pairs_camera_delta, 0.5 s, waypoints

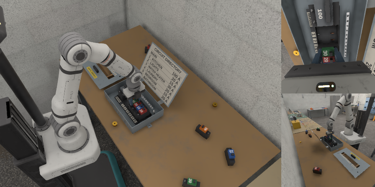R -32 43 1353, 2 62 79, 83 -45 33, 39. Base. Camera 2019, -2 -61 -79

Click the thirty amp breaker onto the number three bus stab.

position x=+1 y=-3 z=-3 grip=+13
